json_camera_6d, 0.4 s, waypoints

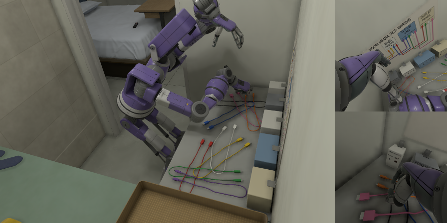R 466 -115 1586, 22 52 82, 95 6 -30, 8, tips 17 30 106, 18 63 107, 6 43 74, -10 40 65. L 270 -304 1175, 15 77 62, -91 -13 38, 96, tips 15 12 123, 21 -106 124, 4 -106 125, -13 -107 122. Base. Camera 1015, -15 -77 -62
{"right": {"position": [0.466, -0.115, 1.586], "rotation": [0.208, -0.852, 0.481, 0.952, 0.063, -0.300], "gripper": 0.008, "thumb": [0.017, 0.030, 0.106], "index": [0.018, 0.063, 0.107], "middle": [0.006, 0.043, 0.074], "ring": [-0.010, 0.040, 0.065]}, "left": {"position": [0.270, -0.304, 1.175], "rotation": [-0.377, 0.624, -0.684, -0.914, -0.133, 0.382], "gripper": 0.096, "thumb": [0.015, 0.012, 0.123], "index": [0.021, -0.106, 0.124], "middle": [0.004, -0.106, 0.125], "ring": [-0.013, -0.107, 0.122]}, "base": [0.000, 0.000, 0.000]}

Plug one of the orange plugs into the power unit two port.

{"right": {"position": [0.474, -0.105, 1.609], "rotation": [0.217, -0.859, 0.464, 0.947, 0.070, -0.312], "gripper": 0.009, "thumb": [0.017, 0.030, 0.106], "index": [0.017, 0.064, 0.108], "middle": [0.006, 0.043, 0.075], "ring": [-0.010, 0.040, 0.066]}, "left": {"position": [0.270, -0.304, 1.175], "rotation": [-0.377, 0.624, -0.685, -0.914, -0.134, 0.382], "gripper": 0.096, "thumb": [0.015, 0.012, 0.123], "index": [0.021, -0.106, 0.124], "middle": [0.004, -0.106, 0.125], "ring": [-0.013, -0.107, 0.122]}, "base": [0.000, 0.000, 0.000]}
